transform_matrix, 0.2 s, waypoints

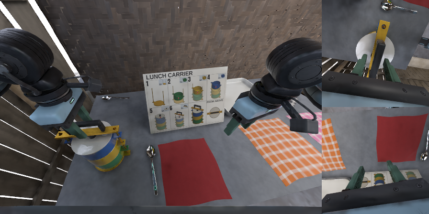R 389 -244 1013, 1 0 -100, -34 94 0, 61. L 381 232 1028, 1 -1 -100, -99 -13 -1, 44. Base. Head 0 46. Camera 197 0 1305, 70 0 -72, 0 -100 0
right matrix: -0.940 -0.342 0.005 0.389 -0.342 0.940 0.000 -0.244 -0.005 -0.002 -1.000 1.013; gripper: 0.061
left matrix: 0.130 -0.991 0.007 0.381 -0.991 -0.130 -0.007 0.232 0.008 -0.006 -1.000 1.028; gripper: 0.044
base: 0.000 0.000 0.000
head: 0.001 0.799

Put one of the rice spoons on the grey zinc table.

right matrix: -0.940 -0.342 0.006 0.389 -0.342 0.940 0.000 -0.244 -0.005 -0.002 -1.000 1.014
left matrix: 0.130 -0.991 0.007 0.380 -0.991 -0.130 -0.007 0.231 0.008 -0.006 -1.000 1.054
